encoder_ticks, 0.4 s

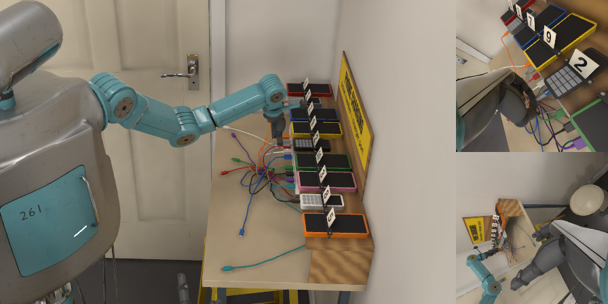R joints 55 7 -64 57 -60 63 -124, 433 125 201, -59 78 21, 35 48 -80, 96, tips 15 -12 123, 21 106 124, 4 106 125. L joints -6 46 61 76 15 -102 75, 166 753 136, 30 -17 -94, 63 -70 33, 0, tips 17 -38 107, 19 -53 109, 7 -44 68. Torso joints 415. Base. Camera 986 -414 1072, -55 62 -56, 75 67 0
2670,2133,1319,2695,1370,2760,638,96,15,-12,123,21,106,124,4,106,125,1975,2569,2746,2918,2216,892,2905,0,17,-38,107,19,-53,109,7,-44,68,415,0,0,2048

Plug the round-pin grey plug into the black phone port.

2671,2131,1319,2691,1370,2761,636,96,15,-12,123,21,106,124,4,106,125,1988,2580,2732,2897,2215,899,2908,0,18,-44,104,20,-46,105,7,-44,65,415,0,0,2048
